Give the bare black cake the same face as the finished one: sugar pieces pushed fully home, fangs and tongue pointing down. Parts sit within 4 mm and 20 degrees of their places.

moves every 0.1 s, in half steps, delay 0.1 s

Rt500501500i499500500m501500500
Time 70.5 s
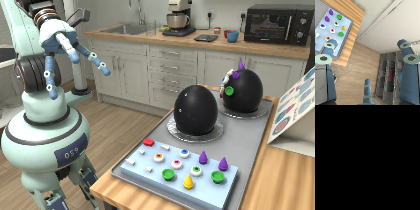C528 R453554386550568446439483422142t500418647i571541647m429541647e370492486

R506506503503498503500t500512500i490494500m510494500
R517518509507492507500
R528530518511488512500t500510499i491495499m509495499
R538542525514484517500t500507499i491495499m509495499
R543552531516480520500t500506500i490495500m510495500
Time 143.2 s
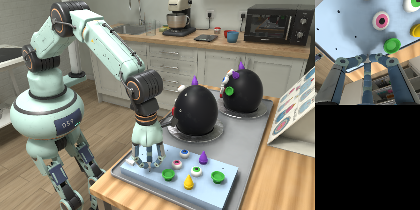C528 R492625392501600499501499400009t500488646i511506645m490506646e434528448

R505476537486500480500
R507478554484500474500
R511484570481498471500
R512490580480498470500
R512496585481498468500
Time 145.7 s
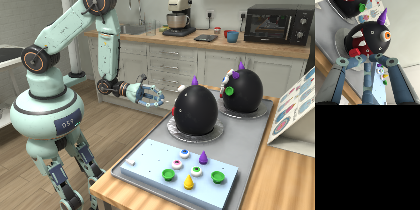C528 R502617473592516464476451416008t500488645i511507645m490506646e450521490

Rt500519489m524485482
hold
R501500499
R509502495
R514504492500500503500
R517504492
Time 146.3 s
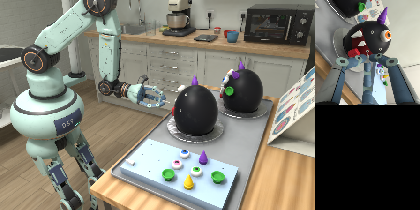C528 R504617472592516464476450417008t500488646i511507645m489506646e450521489

R519504493
R516504493
R510502496
R510502496
R513502496
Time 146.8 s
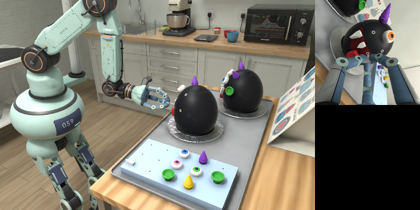C528 R508618470592517464477450417008t500488646i511507645m489506646e450521488

R514502495
R514502495
R516504493
R516504493
R514502495
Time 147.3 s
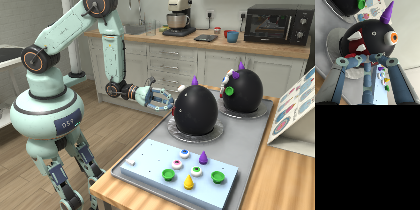C528 R512619469592517464477450416008t500488646i511507645m490506646e450522487

R511502495
R511502495t500522487i474485481m527483479
R514504495t500524485i472484477m530482475
Rt500526482i469482473m532480471
hold
Ri469482474
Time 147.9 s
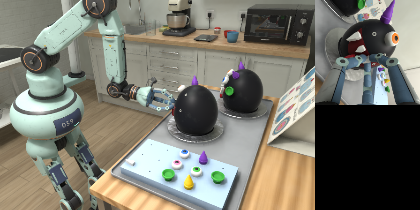C528 R513619468592517464477450416008t500489645i511507645m490506646e450523487

R511504495t500526483
hold
R507502496
R503502497
R499500499
R496500501
R496500501
R496500501t500521487i474485481m527483479
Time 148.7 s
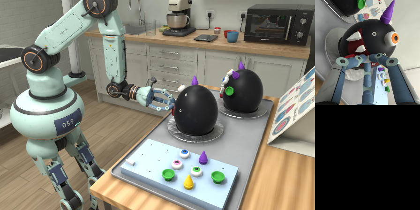C528 R512619468592517464477450416008t500489645i511506645m490506646e450522487

hold
Rt500524485i472484477m530482475
Rt500519488i476486482m525485481
Rt500507497i491495495m509494495
Rt500499500i501500500m499500500
Rt500497500i503502500m497501500
Rt500496500i503502500m497502500
Rt500498499
hold
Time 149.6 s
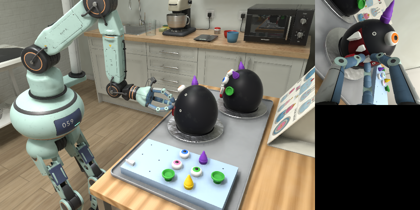C528 R512619469592517464477450416016t500484646i514508646m487507646e450522487

Rt500499500m498501500
R497500500t500498501i501500501m498501500
R483496505501500501500m498501500
R469494511503500503500t500498501i501501501
R463492505504502510500
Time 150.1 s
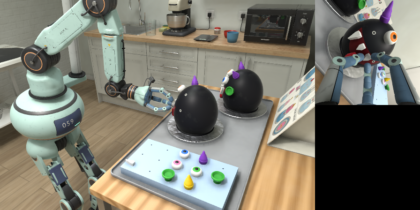C528 R508618470592518464477451416020t500482646i516509647m484509647e449521488

R465494495508504520500
R469494477511504529500i501500500
R473496460512506533500
R474498447512508536500
R476498437513508537500
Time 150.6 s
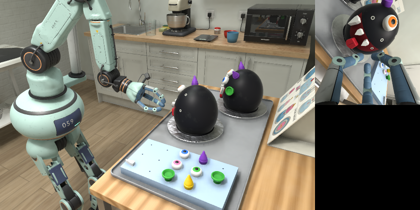C528 R500618462582544463485454412022t500481647i516509647m484509647e434505485

R478496430515508536500
R479496426515508536500
R479496423515508536500
R479496423515506536500
R478496419516506537500
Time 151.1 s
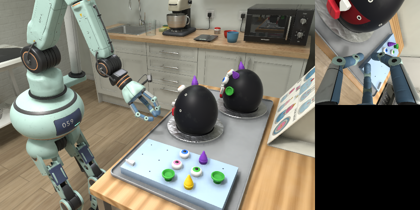C528 R493617442560572467493463407022t500481647i516509647m484509647e419496480

R475496416516506537500
R475496416516506534500
R472496413519506534500
R470498413519504534500
R468500414519504534500
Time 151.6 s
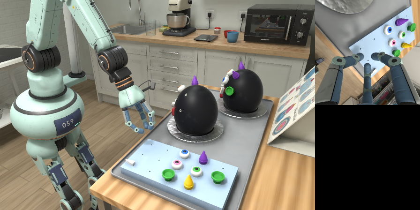C528 R487616422535591477498476403022t500481647i516509647m484509647e417497473

R471502420520504533500
R475504427520502530500
R479510440519502529500
R483516453516502526500
R489520469512502519500
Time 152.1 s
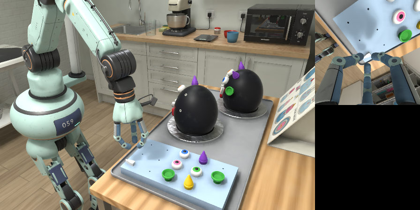C528 R479618402505600496501496400022t500481647i516509647m484509647e424511456

R495524483508500512500
R497524494
R499522499
R500512500
hold
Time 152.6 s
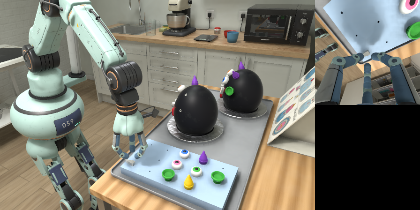C528 R478623399500600500501500400022t500481647i516509647m484509647e427516452

hold
hold
R499512501
R499524501
R500530500
R501528501
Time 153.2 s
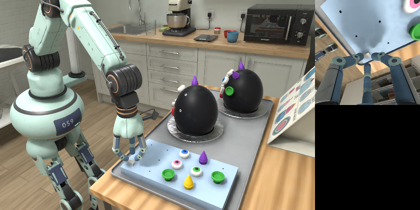C528 R478627400500600500501500400022t500481647i516509647m484509647e428518451

R501522501
R500516500
R500508500
hold
hold
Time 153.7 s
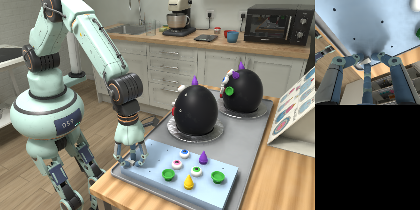C528 R478631400500600500501500400022t500481647i516509647m484509647e429520450

Rt500505500i495497500m505498500
hold
Rt500505500i495497500m505497500
Rt500505500i495497500m501499500
Rt500501499i499499499m502499499
Rt500511494i486492491m515491491
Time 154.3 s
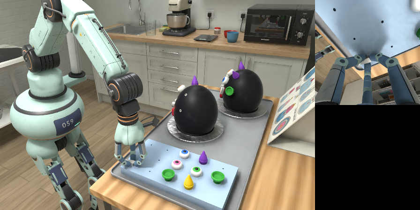C528 R478631400500600500501500400013t500486647i512507648m487508648e429520450

Rt500519489i476486482m526485482
Rt500520488i475486481m527484480
R500498500m525485481
R500484500i476487483
R500470500
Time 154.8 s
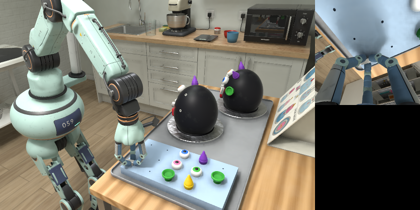C528 R478631400500600500501500400009t500488646i510506646m489507646e428519451

R501464501499500499500
R503468506496500496500
R505472517490498490500
R508476528483496485500
R513478543479496481500
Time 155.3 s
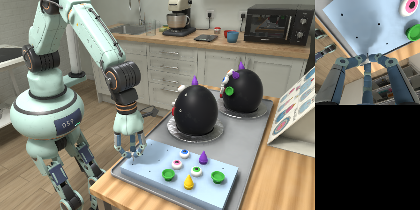C528 R479622402505600494502494400009t500488646i510506646m489507646e424511457

R518482554477494475500
R523490561477492473500
R522494564478490471500
R521496566481490471500
R520498564482490470500
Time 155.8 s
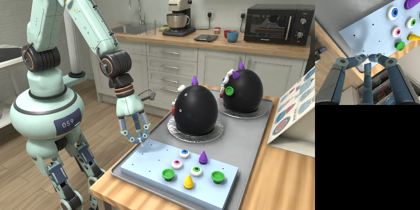C528 R485619417530592475504472404009t500488646i510506646m489507646e419499471

R520500564485488467500
R517500564488486467500
R515498563491484467500t500521487i473486480m527482478
R516500560492482466500t500524484i470484476m530480474
R513500554495484466500t500526482i468483472m533479470
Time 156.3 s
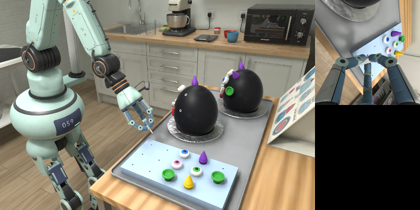C528 R490618433558575469505459409008t500488646i510506645m489507646e418497475

R511498553498482466500i469483473
R510496551498482466500
R509496550498482466500
R509496547498482466500
R507496545498480466500
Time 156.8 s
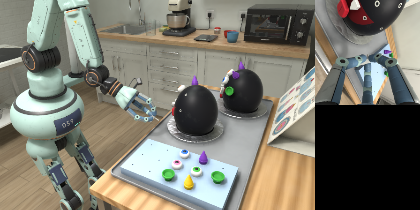C528 R493617448583552479506454411008t500489645i509506645m489507646e424502471

R509496541499482467500
R509496538501482469500
R509498533499484470500
R509500524499488473500
R515502516500490480500
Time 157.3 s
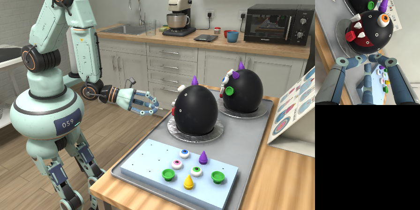C528 R496615459596526493507451413008t500489645i509506645m489507646e434514464

R518502510500494486500t500523485i471484476m531480473
R518504505500496492500t500518490i477488484m525483481
R517504500
R511502500
Rm525483481
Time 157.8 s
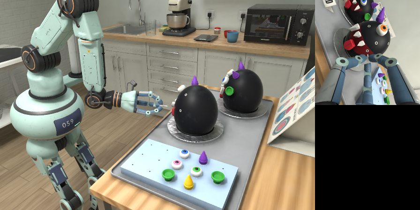C528 R501616461598517497506451413009t500488646i509506645m488507646e438519463

hold
hold
R507502499
R516504499
R520506498
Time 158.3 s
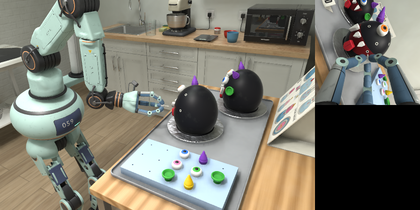C528 R502616460598517497506451413009t500488646i509506645m488507646e438519463

R517504498499502501500
R514502498
R511502500
R511502500
R513502499
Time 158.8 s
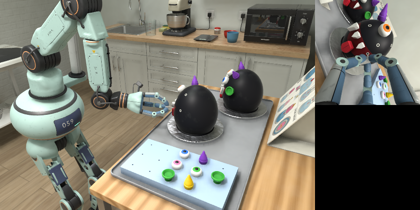C528 R506617460598518496505451413009t500488646i509506645m488507646e440520464

R514502500
R516504499
R518504499
R518504499
R516504499
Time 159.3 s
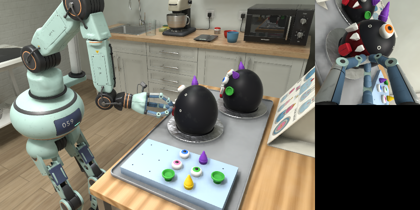C528 R511618460598518496506451413009t500488646i510506645m489507646e441521466

R511504497
R514504498t499522486i475486481m528481477
R516504499t499524484i472485478m530480474
Rt499527482i469483474m533479470
Rt499526482
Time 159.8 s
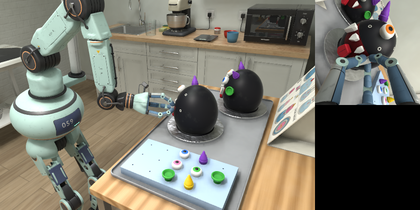C528 R512618460598518496505451413008t500489645i509506645m489507646e442521466

Rt499526483
Rt499526483
hold
R509504497
R503502497
R499502499
R494502500
R493502498
hold
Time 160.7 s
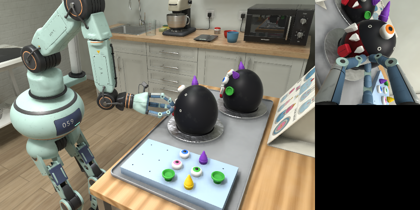C528 R511618460598518496506451413008t500489645i510506645m489507646e441521466

hold
Rt500514492i483491489m518487487
Rt500500499i499500500m501500500
Rt500498500i502501500m498501500
Rt500496500i503502500m497502500
hold
Rm498501500
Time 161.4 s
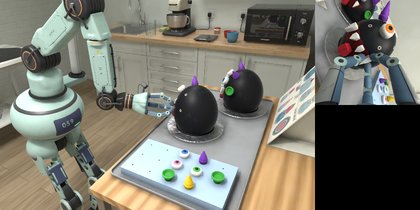C528 R511618460598518496505451413016t500484646i514508646m486509646e441521465

hold
hold
R490498501
R474494502
R466490499503502506500i501501500
R468490495505506514500t500499500i502501500m499500500
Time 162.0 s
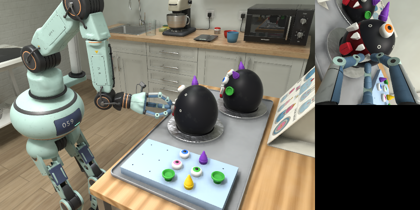C528 R507617460598519496506451413018t500483646i514508646m485510646e439519465

R476492490505510520500t500498501
R482492484508516526500i502501500m499500500
R491494476509518530500m499500500
R499494467509520530500t500499500
R508494462509520530500
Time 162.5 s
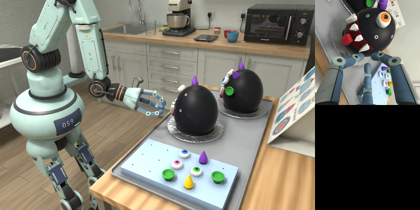C528 R501616455591540486504458409021t500482647i516509646m484510646e429505472

R515494461509520530500
R519496459509520530500
R522496454511520531500
R524496452512520530500
R525496451511520529500
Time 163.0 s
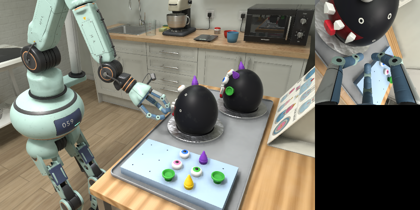C528 R506615443572565476497468405022t500481646i516510646m484510646e423499477

R525494451512520530500
R525494454513520529500
R527494450513520529500
R525496445515518530500
R523496443515518530500
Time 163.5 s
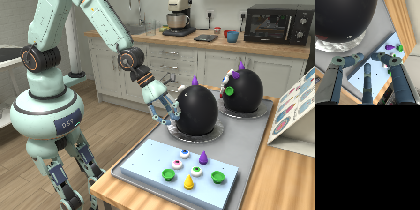C528 R512614431548584474487478403022t500481646i516510646m484510646e427503474

R523496445516518529500
R522496448518516527500
R522498448519516526500
R518500450519516526500
R517504454519516526500
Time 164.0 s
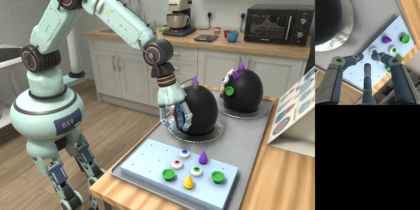C528 R518613417520597485476490403022t500481646i516510646m484510646e439519464

R514508462518514522500
R511512471515512519500
R506514480511508514500
R503520489507506510500
R500522494504504504500
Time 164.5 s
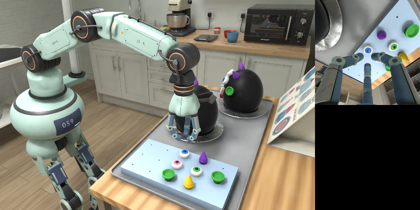C528 R520616409501600499467499406022t500481646i516510646m484510646e448542456

R500522497
R501514499
hold
hold
hold
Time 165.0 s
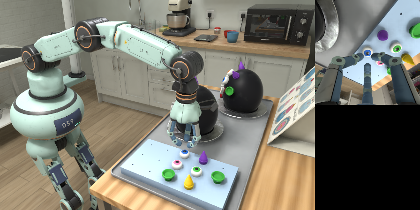C528 R521620409500600500466500406022t500481646i516510646m484510646e449544455

R500508500t500490500i509505500m491505500
R500516500
R500518500
R499518499
R499518499500498500500
R500520500
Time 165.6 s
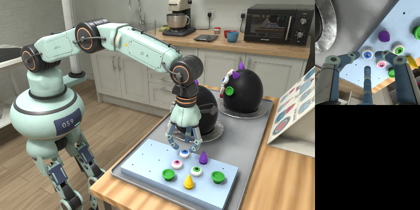C528 R520624408500600500466500406042t500471646i525515646m475514646e449546454

R500524500
R500528500
R500524500
R500518500
hold
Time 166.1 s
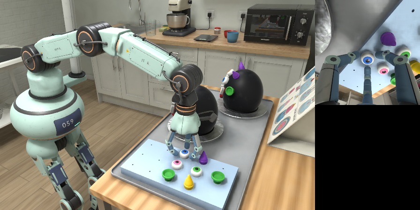C528 R520630408500600500466500406042t500471646i525515646m475515647e450549454

hold
hold
hold
R500500500t500505500i497498500m504498500
hold
Ri497498500m504498500
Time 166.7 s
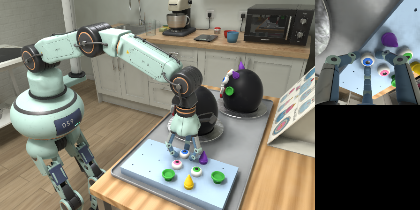C528 R520631408500600500466500406037t500475646i523514646m477513647e450549454

Rt500505500i496498500m504497500
Rm504497500
Rt500505500i496498500m504497500
Rt500502499i497498499m504498498
Rt500506497i492495496m509495495
Rt500510495i487492494m514492493
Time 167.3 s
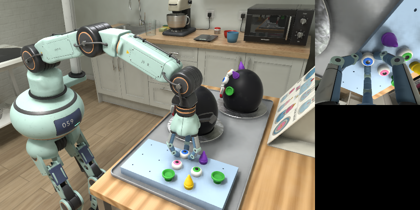C528 R520631408500600500466500406030t500478647i521512647m480512647e450549454

Rt500511495i487493493
R500498500i487493494
R500484500t500510496
R500468500
R500464503499500499500
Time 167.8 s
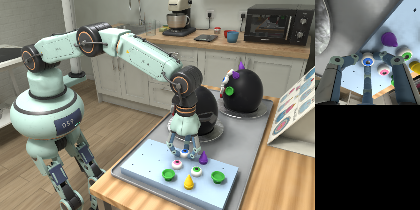C528 R520629408500600500466500406028t500479646i520511646m481511646e449547454

R500468506497500497500
R497470511495498491500
R494470522490496487500
R488468539486494480500
R483466555484492474500
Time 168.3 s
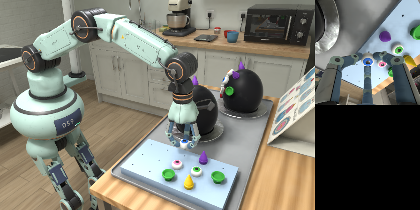C528 R520620412508599494468497405028t500479646i520511646m481511646e443528460

R477466566482490473500
R473470573481490471500
R471474574482490470500
R470476573485488470500
R470478573488488470500
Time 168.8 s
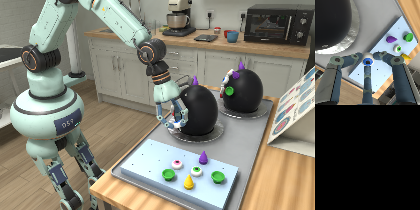C528 R514612430536591479474488404028t500479646i520511646m481511646e427503475

R470480570489488469500
R470480567489486469500
R470480567491486467500
R473482567494484467500
R474484563495482469500
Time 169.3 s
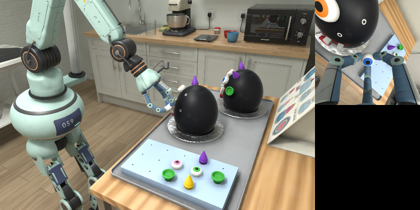C528 R506606448564573476482484403028t500479646i520511646m481511646e415493484

R477486555498482469500
R482488548498482469500
R489490538498484472500
R496496528499486476500m512492494
R505502517499490482500
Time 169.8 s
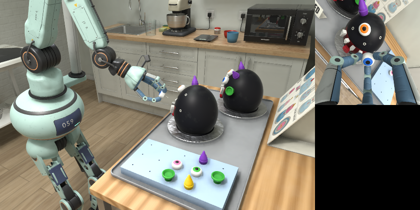C528 R501602461585551486493484401028t500479646i520511646m481511646e414492483

R511508509499494487500
R517508503
R517508500500498497500
R510506499
hold
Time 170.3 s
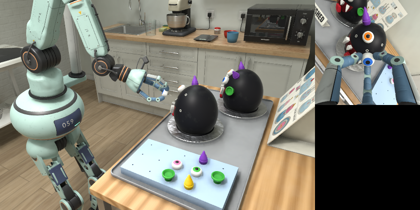C528 R505603463589544489496484401028t500479646i520511646m481511646e419496481

hold
hold
R506504500
R513508499
R514508498
R513508499
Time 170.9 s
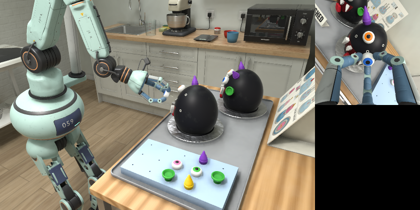C528 R507604463589544489496484401028t500479646i520511646m481511646e421497481

R511506500
R510504499
R510504499
R510506499
R513508499
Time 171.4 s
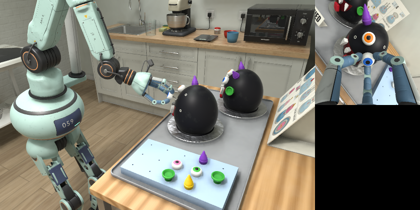C528 R510606462589544489496484401028t500479646i520511646m481511646e424499480

R517508498
R517508498
R516508499
R513506499
R511506497
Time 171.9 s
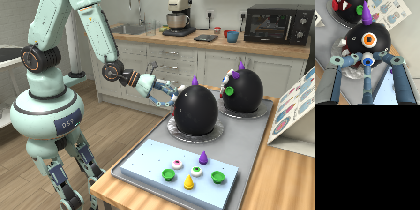C528 R514608462589544489496484401028t500479646i520511646m481511646e427501480

R511506497
R511506497
R511506497
R511506497
hold
